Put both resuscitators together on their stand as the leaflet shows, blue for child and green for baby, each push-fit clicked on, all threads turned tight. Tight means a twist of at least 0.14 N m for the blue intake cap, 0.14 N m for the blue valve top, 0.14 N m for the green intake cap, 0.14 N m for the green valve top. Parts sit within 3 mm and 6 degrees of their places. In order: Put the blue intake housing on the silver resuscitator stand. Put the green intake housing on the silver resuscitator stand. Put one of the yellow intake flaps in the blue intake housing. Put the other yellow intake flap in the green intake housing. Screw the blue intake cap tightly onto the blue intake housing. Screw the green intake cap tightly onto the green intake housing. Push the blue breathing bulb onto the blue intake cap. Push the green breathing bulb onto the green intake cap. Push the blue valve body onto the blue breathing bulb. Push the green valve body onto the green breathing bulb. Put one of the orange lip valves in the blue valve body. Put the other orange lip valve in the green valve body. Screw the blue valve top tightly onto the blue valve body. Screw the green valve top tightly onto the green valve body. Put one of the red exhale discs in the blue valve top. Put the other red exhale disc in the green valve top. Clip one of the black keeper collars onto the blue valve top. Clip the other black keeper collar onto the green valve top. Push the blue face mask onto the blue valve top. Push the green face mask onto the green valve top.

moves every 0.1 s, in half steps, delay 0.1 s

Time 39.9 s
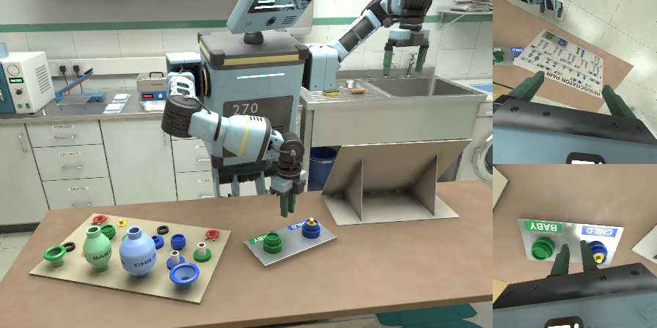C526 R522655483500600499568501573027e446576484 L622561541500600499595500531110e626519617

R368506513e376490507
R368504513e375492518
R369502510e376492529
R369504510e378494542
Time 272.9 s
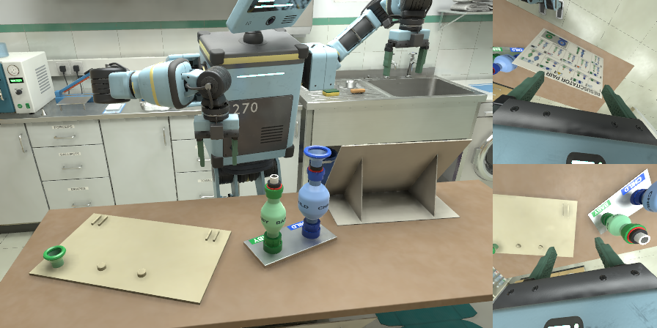C526 R474608468500600499600500508074e401561498 L622562541500600499595500531110e626519617

R382538479e421528551
R382536479e427526555
R384538478e438526554
R383536476e443522556
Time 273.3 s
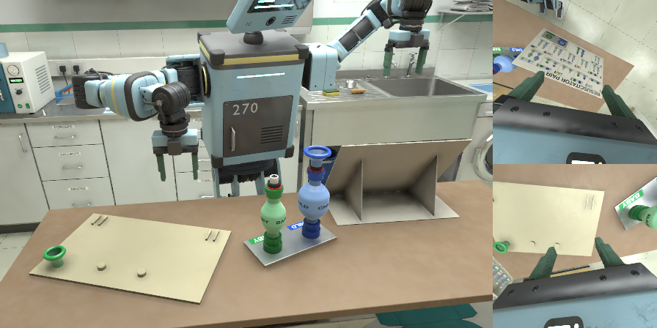C526 R449616463500600500600500508074e385567510 L622563541500600500595500531110e626519617

R381540477e449520555
R381542477e458518550
R385538477
R384542478
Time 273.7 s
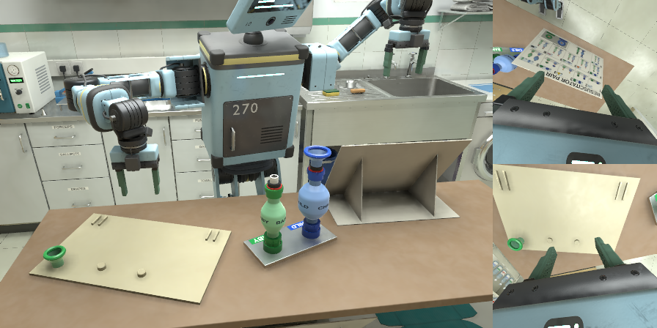C526 R423624459500600500600500508074e375571521 L622562541500600499595500531110e626519617

R384546478
R384544478
R385546477
R387550476
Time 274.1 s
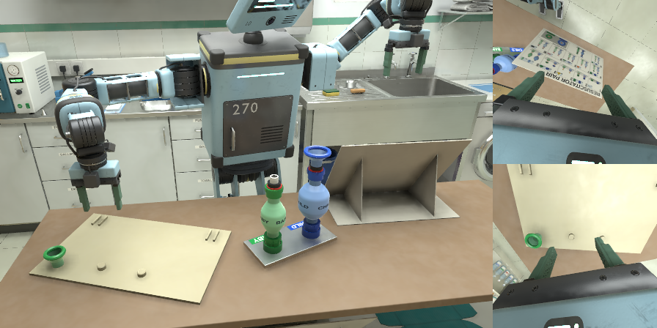C526 R398634454500600500600500508074e372574527 L622562541500600499595500531110e626519617

R391556479
R399558482
R416560484
R435558486
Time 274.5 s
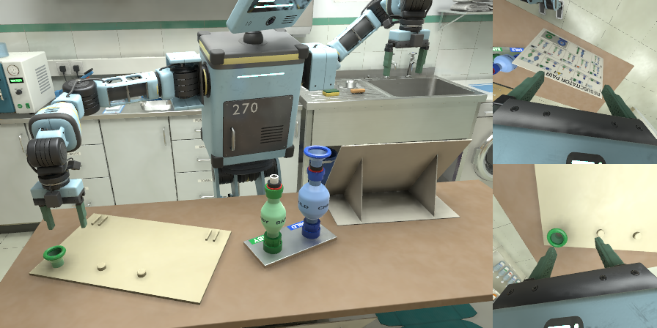C526 R374646450500600500600500508074e373576525 L622562541500600499595500531110e626519617

R461550490
R481540494e512504483
R492524497
R499510498
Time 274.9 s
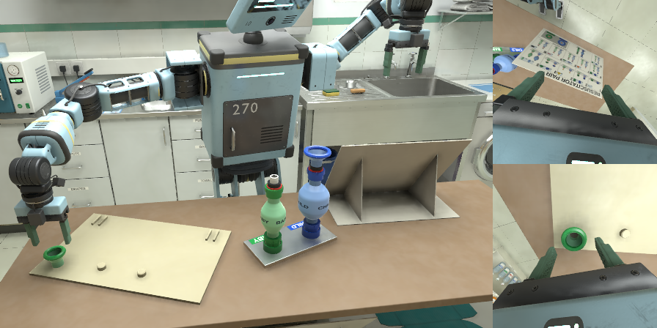C526 R367656449500600500600500508074e375578521 L622562541500600499595500531110e626519617

hold
R502502499
hold
hold
hold
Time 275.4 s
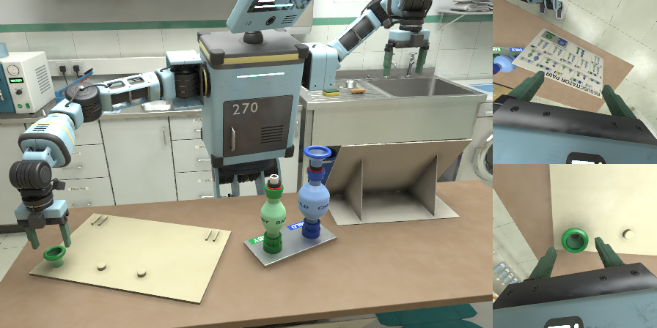C526 R367657449500600499600500508074e375578521 L622562541500600499595500531110e626519617

R500516500
R498532501502500499500
R498538501
R500530500
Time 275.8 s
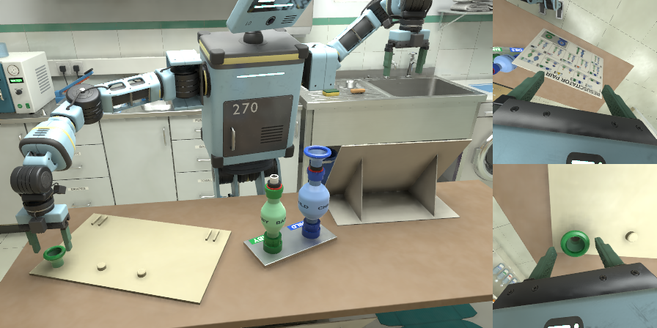C526 R367662449500600500600500508074e377580519 L622562541500600499595500531110e626519617

R500520500
R500510500
hold
hold
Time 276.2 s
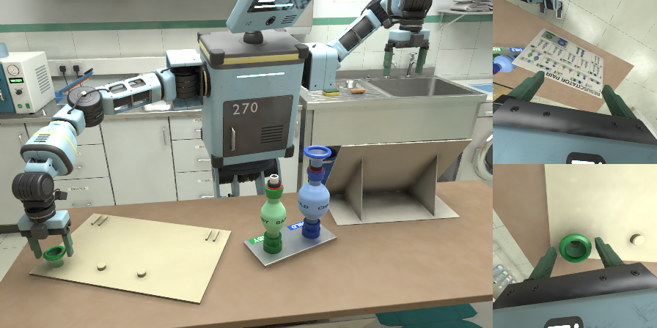C526 R367665449500600500600500508074e377581519 L622562541500600499595500531110e626519617

hold
R500500500500500500460
R500500500500500500460
R500500500500500500460
R500500500500500500490
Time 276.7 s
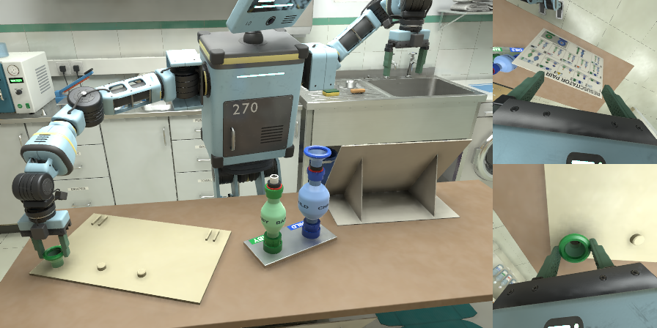C526 R367665449500600500600500508054e377581519 L622562541500600499595500531110e626519617

R500500500500500500490
R500500500500500500490
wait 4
R505478502
R516458501
R545458504
R579472510
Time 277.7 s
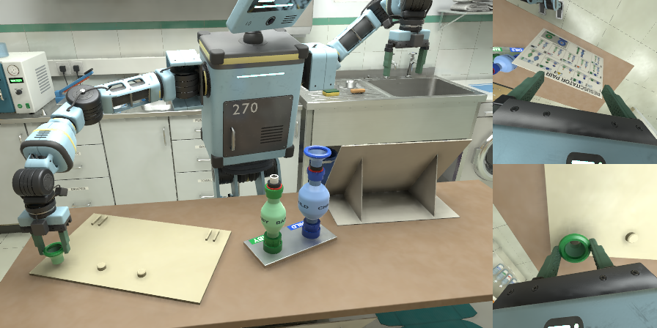C526 R368661449500600500600500508054e376579520 L622562541500600499595500531110e626519617

R602484511
R615492511
R619494514
R619492514e512492483
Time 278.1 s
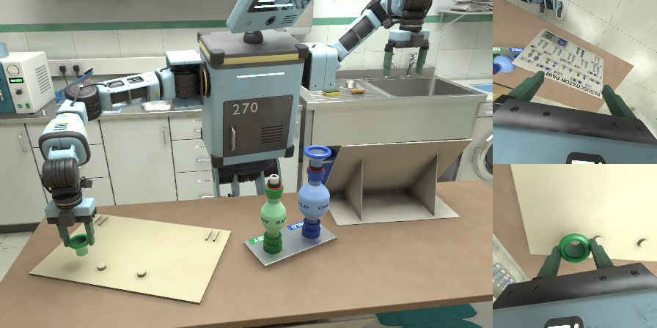C526 R392656451500600500600500508054e375578522 L622562541500600500595500531110e626519617

R616486513
R616480513
R616476513
R614470512
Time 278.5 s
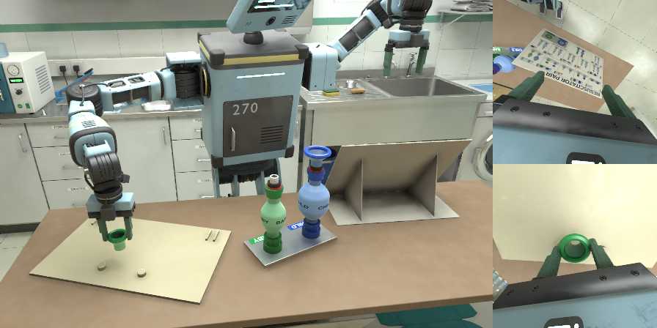C526 R417653454500600500600500508054e379576515 L622562541500600499595500531110e626519617

R611464511e536488460
R609458512e541482457
R607452513
R607448513
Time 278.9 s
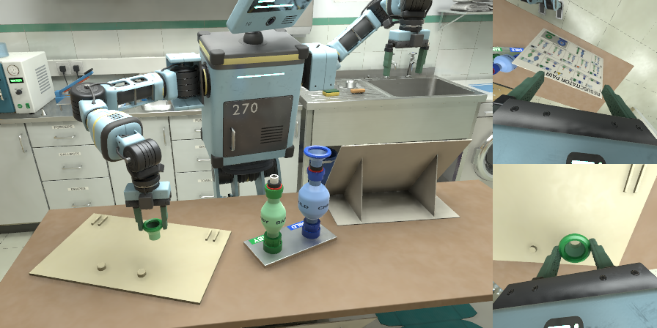C526 R441645456500600500600500508054e388573506 L622562541500600500595500531110e626519617

R605444512
R602440511
R599438510e564470459
R599434510e568464461
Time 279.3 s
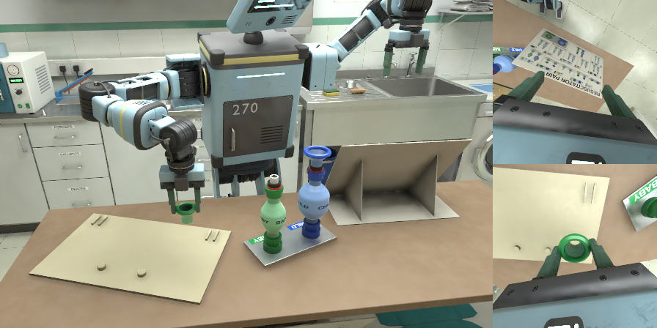C526 R461634458500600500600500508054e397571499 L622562541500600500595500531110e626519617

R597434509e572466466
R597430509
R595430510
R598432511500500500500
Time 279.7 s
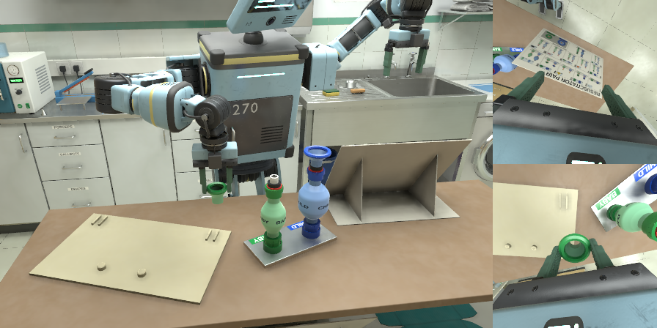C526 R482619460500600500600500508054e412563492 L622562541500600499595500531110e626519617

R597434509
R595436510e589462489
R593446511e587464494
R581466510
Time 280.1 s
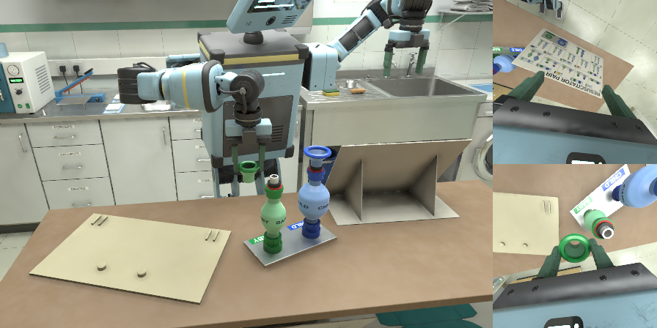C526 R506603462500600500600500508054e436554487 L622562541500600500595500531110e626519617

R562492507
R538510503
R516518501
R504512500
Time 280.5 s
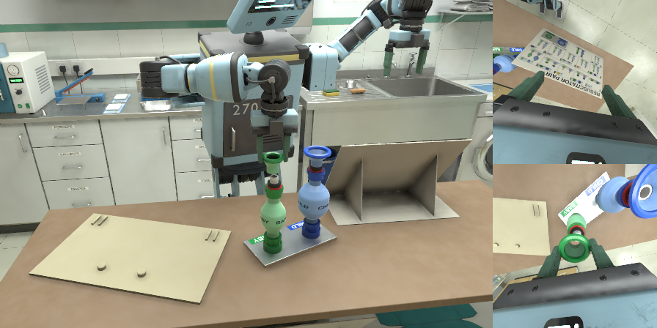C526 R517602464500600500600500508054e445554487 L622562541500600500595500531110e626519617

hold
R500502500
hold
hold
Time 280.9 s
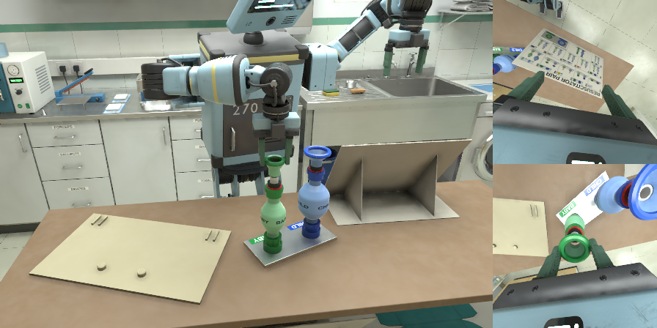C526 R518603464500600500600500508054e445555487 L622562541500600499595500531110e626519617

hold
R499502498
R499506498
R498510501
R498510501
R500510500
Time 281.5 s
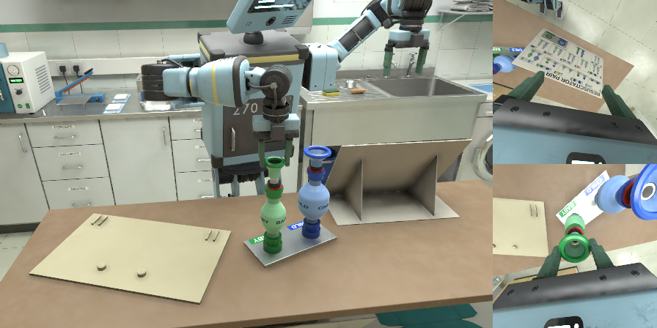C526 R517605463500600500600500508054e444556486 L622562541500600499595500531110e626519617

R500510500
R500510500
R500508500
R500510500
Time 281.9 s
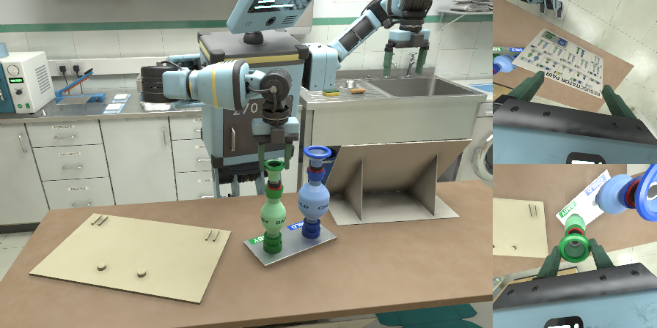C526 R517607463500600500600500508054e444557486 L622562541500600499595500531110e626519617

R500510500
R500508500
R500504500
R500504500
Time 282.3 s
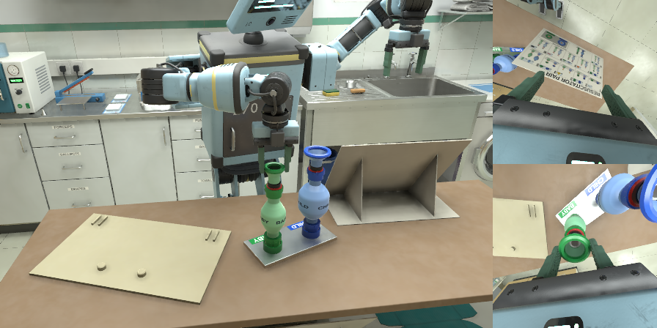C526 R517608463500600500600500508054e444557486 L622562541500600499595500531110e626519617

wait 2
R502512499
R500520500
R500528500
R500534500
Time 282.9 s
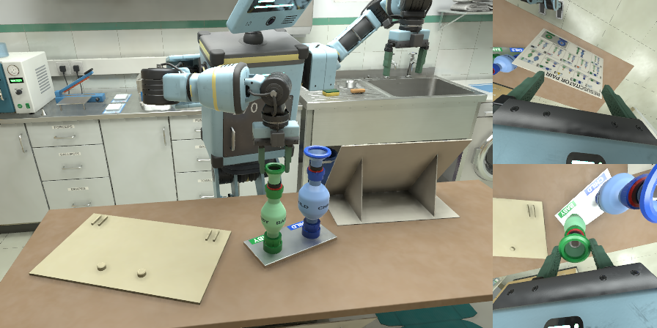C526 R517609464500600500600500508054e444558486 L622562542500600499595500531110e626519617

R499534498
hold
hold
R497532499
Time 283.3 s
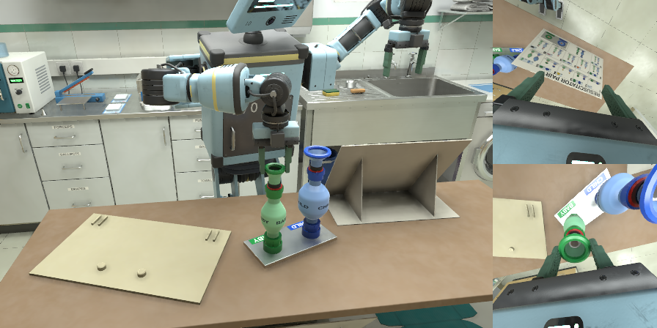C526 R518609463501600499600499508054e444558486 L622563542500600500595500531110e626519617

R497522499
R497512499
R497506499e501494502
R497502499
R498500501
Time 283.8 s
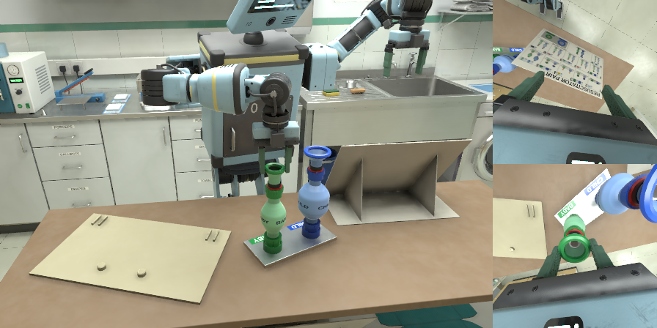C526 R518609463501600500600499508054e444557486 L622563541500600500595500531110e626519617

hold
hold
hold
R500502500501500502518
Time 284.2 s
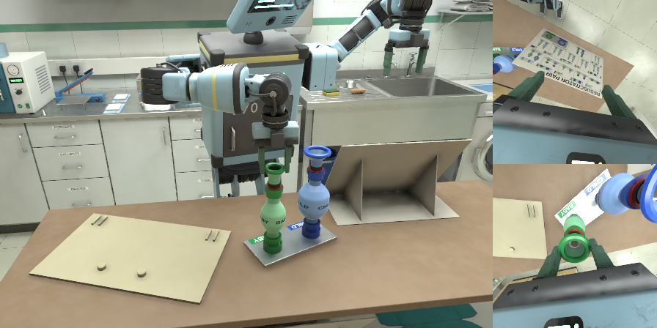C526 R517609463501600500600499508054e444557486 L622562541500600499595500531110e626519617

hold
hold
hold
hold
hold
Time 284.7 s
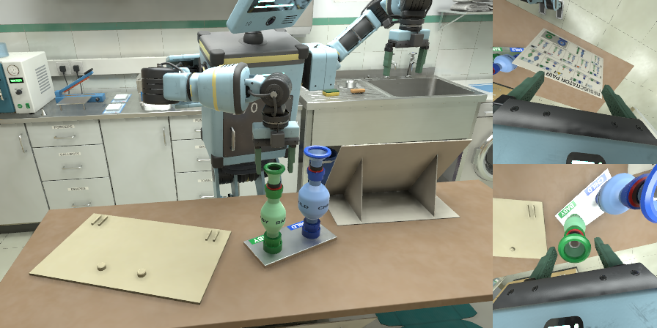C526 R517609463500600500600500508072e444557486 L622562541500600499595500531110e626519617

R498480501
R496460502
R481448516
R463450534
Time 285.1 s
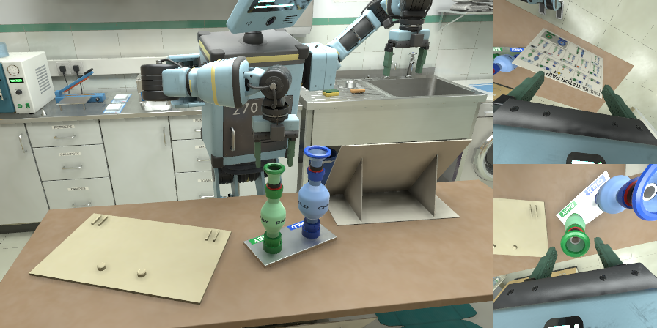C526 R517603464500600500600500508072e444555487 L622562541500600499595500531110e626519617

R443450551
R432456561e427472515
R435462558
R447468549
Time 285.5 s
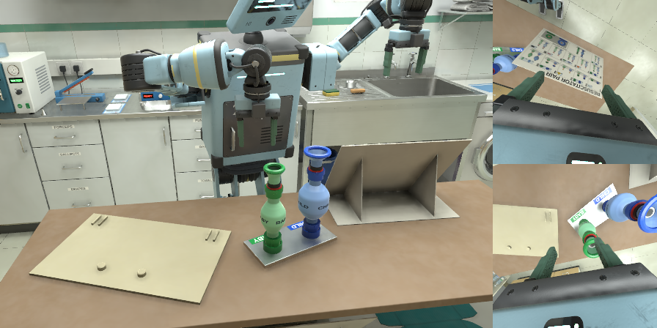C526 R503592477500600500600500508072e428549490 L622562541500600500595500531110e626519617

R461472538
R472480525
R485490514
R494498505
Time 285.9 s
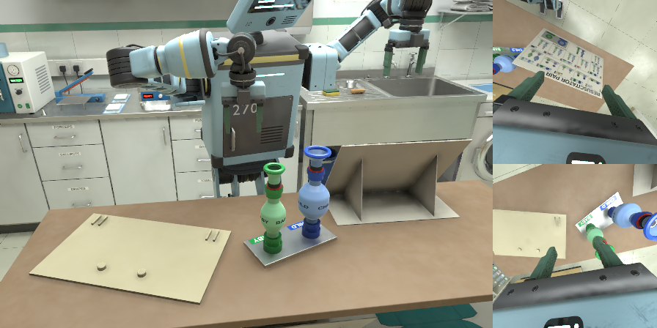C526 R497588483500600500600500508072e422547492 L622562541500600499595500531110e626519617

hold
hold
hold
hold
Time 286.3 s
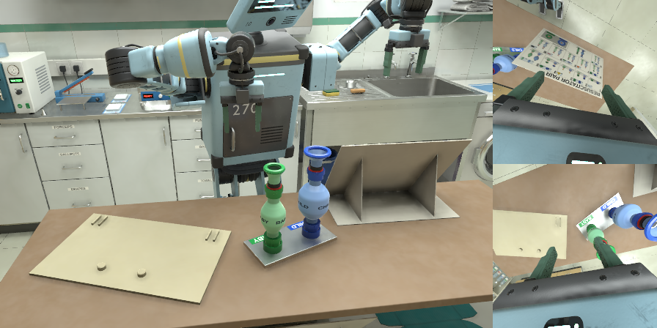C526 R496588483500600500600500508072e421547492 L622562541500600499595500531110e626519617

hold
hold
hold
hold
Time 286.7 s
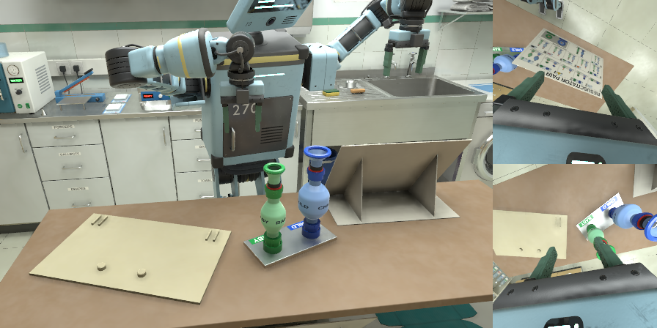C526 R496588483500600500600500508072e422547492 L622562541500600499595500531110e626519617

hold
R498500501
done
